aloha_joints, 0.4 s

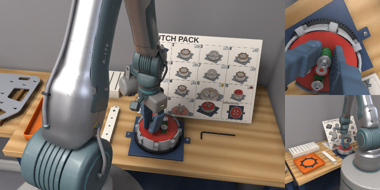R joints 0 26 136 0 19 29, 399 2 81, -1 0 -100, 47 88 0, 18. Torso joints 258. Camera -203 -259 754, 70 33 -64, 43 -90 0
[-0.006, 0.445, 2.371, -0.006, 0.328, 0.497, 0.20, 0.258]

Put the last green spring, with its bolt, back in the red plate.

[-0.009, 0.460, 2.371, -0.007, 0.313, 0.501, 0.17, 0.258]
